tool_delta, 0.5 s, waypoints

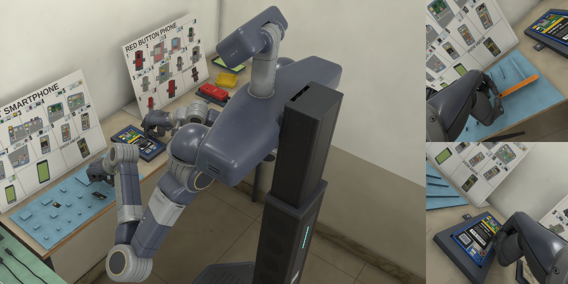R -204 1051 1277, -39 91 12, -87 -41 28, 0, tips 21 44 80, 17 48 124, 6 44 74, -10 40 66, -22 39 60. L -309 1053 1033, -3 100 3, 79 4 -61, 0, tips 18 -36 106, 19 -56 108, 7 -44 66, -10 -41 59, -22 -41 54. Base. Camera 1078, 2 64 77, 100 -4 0

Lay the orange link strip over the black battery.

R494504487502501499500t500500500i500500500m500500500r500500500l500500500 L518491488500502516500t501497499i500502499m500500500r500500501l500500500 B500500500
